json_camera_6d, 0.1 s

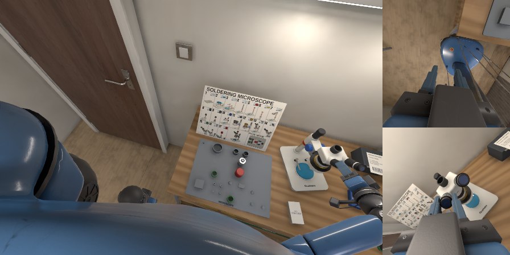R 582 154 664, 21 -47 86, 73 66 19, 29. L -181 323 732, 1 47 88, 95 26 -16, 42. Base. Camera 942, 0 -52 -86
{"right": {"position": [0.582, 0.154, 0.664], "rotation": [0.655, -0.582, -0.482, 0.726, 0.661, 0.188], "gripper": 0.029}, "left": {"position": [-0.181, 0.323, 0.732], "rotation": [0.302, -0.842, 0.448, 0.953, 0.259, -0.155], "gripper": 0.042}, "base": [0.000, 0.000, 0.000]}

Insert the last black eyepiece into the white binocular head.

{"right": {"position": [0.582, 0.154, 0.666], "rotation": [0.658, -0.581, -0.479, 0.724, 0.663, 0.191], "gripper": 0.044}, "left": {"position": [-0.181, 0.323, 0.732], "rotation": [0.303, -0.842, 0.446, 0.953, 0.261, -0.155], "gripper": 0.042}, "base": [0.000, 0.000, 0.000]}
